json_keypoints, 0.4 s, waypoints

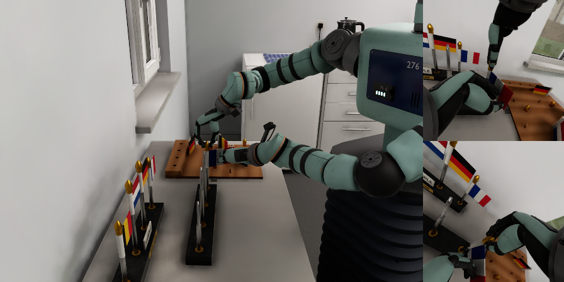R 456 -319 165, 0 0 -100, 81 -58 0, 9, tips 11 28 104, 20 50 105, 5 50 105. L 391 -300 116, -20 -83 -53, -97 23 0, 13, tips 13 -26 105, 18 -52 105, 4 -52 105. Base. Camera 841 601 589, -37 -85 -38, -92 40 -1
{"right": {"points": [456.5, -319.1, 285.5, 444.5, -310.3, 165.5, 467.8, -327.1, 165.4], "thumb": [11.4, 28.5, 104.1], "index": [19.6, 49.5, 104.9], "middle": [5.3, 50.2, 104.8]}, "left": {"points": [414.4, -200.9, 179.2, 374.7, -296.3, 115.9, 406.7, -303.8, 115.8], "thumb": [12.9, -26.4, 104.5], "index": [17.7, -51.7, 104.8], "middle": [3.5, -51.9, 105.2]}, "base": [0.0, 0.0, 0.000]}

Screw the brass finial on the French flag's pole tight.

{"right": {"points": [456.5, -317.6, 285.5, 446.6, -305.8, 165.4, 465.8, -331.8, 165.7], "thumb": [11.3, 27.0, 104.1], "index": [19.7, 51.0, 104.9], "middle": [5.3, 51.2, 104.9]}, "left": {"points": [414.8, -201.2, 179.1, 375.0, -296.5, 115.8, 407.1, -304.1, 115.7], "thumb": [12.8, -26.9, 104.6], "index": [17.7, -52.1, 104.6], "middle": [3.5, -52.1, 105.3]}}
